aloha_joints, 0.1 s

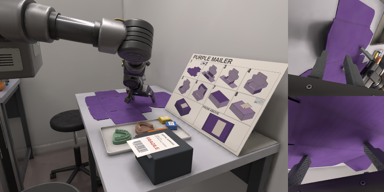R joints 82 21 -113 96 -21 -28 104, 604 -14 18, 50 50 -71, -70 71 0, 110. L joints 89 22 -110 51 -47 44 -46, 679 164 81, 0 -64 -77, 0 -77 64, 34. Torso joints 701. Base. Camera 221 -893 330, 39 87 -29, 92 -40 0
[1.547, 0.391, -1.916, 0.888, -0.813, 0.772, -0.809, 0.31, 1.427, 0.369, -1.974, 1.677, -0.362, -0.484, 1.819, 1.00, 0.701, 0.000, 0.000, 0.000]

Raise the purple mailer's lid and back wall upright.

[1.489, 0.419, -1.927, 0.802, -0.753, 0.887, -0.867, 0.31, 1.413, 0.354, -1.981, 1.644, -0.364, -0.460, 1.810, 1.00, 0.701, 0.000, 0.000, 0.000]
